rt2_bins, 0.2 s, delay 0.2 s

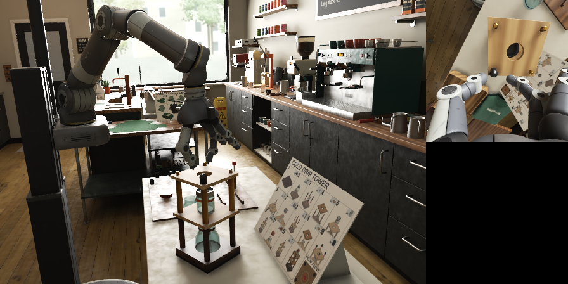R 392 -583 1133, 5 2 -100, 90 44 5, 40, tips 0 -33 176, 30 125 157, 0 30 178, -30 120 161. Base. Camera 119 -1527 1427, 30 92 -25, 95 -32 -4

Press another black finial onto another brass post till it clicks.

0 133 164 121 129 129 125 187 128 128 128 128 128 128 128 128 128 128 128 128 128 128 128
